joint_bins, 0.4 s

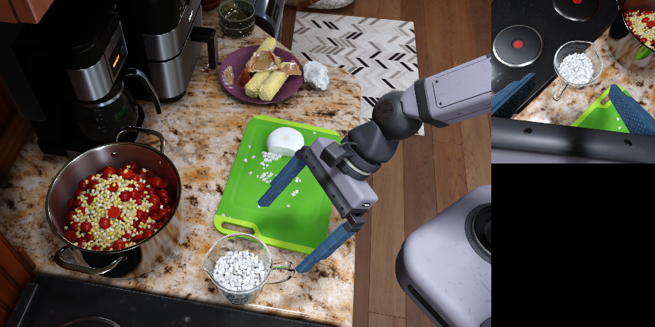R joints -36 -8 143 59 29 86, 279 299 175, 11 59 -80, 99 -16 1, 128. Torso joints 879. Camera -17 589 910, 49 -35 -80, -57 -82 0

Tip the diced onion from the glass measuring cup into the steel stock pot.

121 128 129 137 118 131 255 128
